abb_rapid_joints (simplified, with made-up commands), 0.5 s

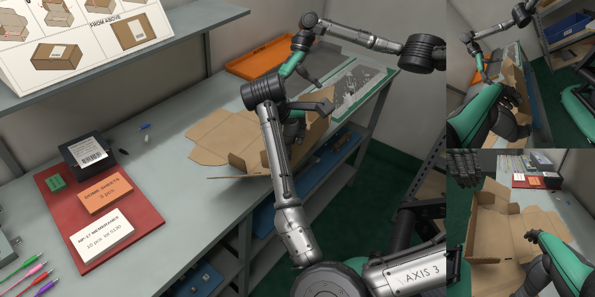R joints 59 39 -40 74 86 -94 -16, 515 -202 938, -49 10 -86, 60 76 -26, 96, tips 15 -26 115, 21 119 116, 4 120 117, -12 120 113, -28 115 94. L joints 52 39 -37 109 89 -91 -28, 413 86 993, -13 1 -99, -8 100 2, 46, tips 15 -17 125, 21 -78 125, 4 -78 125, -13 -79 122, -28 -80 109. Torso joints 270. Base. Camera 242 602 1470, 43 -61 -67, -83 -55 -3
T_ROB_R: MoveAbsJ [59.0,38.5,-39.6,73.9,86.5,-94.0,-16.3], v10, fine, tool0;
T_ROB_R: g_MoveTo 96.0;
T_ROB_R: Set_thumb [15.4,-26.1,115.2];
T_ROB_R: Set_index [21.0,119.1,115.6];
T_ROB_R: Set_middle [3.9,120.1,116.8];
T_ROB_R: Set_ring [-12.2,120.5,113.1];
T_ROB_R: Set_little [-28.0,115.4,93.9];
T_ROB_L: MoveAbsJ [52.0,39.0,-37.4,109.3,89.0,-91.4,-27.7], v10, fine, tool0;
T_ROB_L: g_MoveTo 46.2;
T_ROB_L: Set_thumb [15.4,-16.6,124.8];
T_ROB_L: Set_index [21.1,-78.0,125.1];
T_ROB_L: Set_middle [3.7,-77.6,125.1];
T_ROB_L: Set_ring [-12.7,-78.7,121.9];
T_ROB_L: Set_little [-27.7,-80.4,109.5];
Set_torso [270.2];
Set_base [0.0,0.0,0.0];

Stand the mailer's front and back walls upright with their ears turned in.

T_ROB_R: MoveAbsJ [58.9,38.6,-39.6,74.2,86.5,-93.9,-16.2], v10, fine, tool0;
T_ROB_R: Set_thumb [15.2,-26.0,115.3];
T_ROB_R: Set_index [21.0,118.4,115.9];
T_ROB_R: Set_middle [3.7,119.4,116.5];
T_ROB_R: Set_ring [-12.2,120.4,113.1];
T_ROB_R: Set_little [-28.6,116.8,92.3];
T_ROB_L: MoveAbsJ [60.4,28.6,-42.0,89.2,87.9,-94.7,-33.4], v200, fine, tool0;
T_ROB_L: g_MoveTo 46.4;
T_ROB_L: Set_thumb [15.4,-16.3,124.8];
T_ROB_L: Set_index [20.7,-77.8,125.2];
T_ROB_L: Set_middle [3.6,-77.7,124.8];
T_ROB_L: Set_ring [-12.7,-79.1,121.8];
T_ROB_L: Set_little [-27.7,-80.5,109.4];
Set_base [0.0,-0.1,0.0];
